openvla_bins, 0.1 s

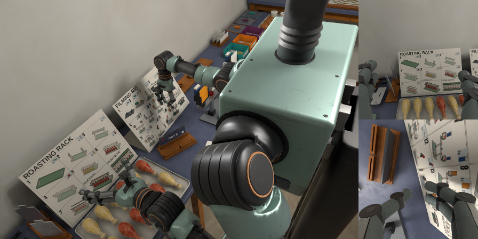R -66 -83 1266, 0 74 67, -75 -45 49, 20, tips 0 -19 146, 12 19 147, -12 18 147. L -214 171 746, -78 -20 59, 60 -53 61, 126, tips 0 75 145, 12 -74 147, -12 -74 147. Base. Camera 1000, -11 -71 -69

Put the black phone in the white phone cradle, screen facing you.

130 144 124 129 139 130 42 128 128 128 128 128 128 128 128 128 128 128 128 128 128 128 255 128 128 128 128 128 128 128 128 128 128 128 128
